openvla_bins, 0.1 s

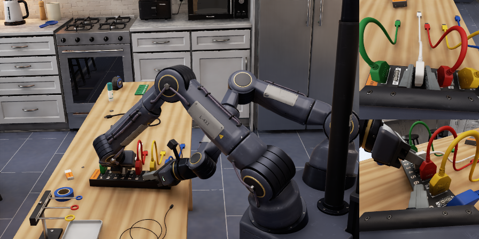R -108 190 1575, -79 22 56, 48 -34 81, 0. L -188 160 1626, 14 34 93, 99 2 -15, 24. Base. Camera 803, -4 -93 -37

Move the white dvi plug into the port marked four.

128 128 128 128 128 128 0 128 128 128 128 128 128 70 128 128 128
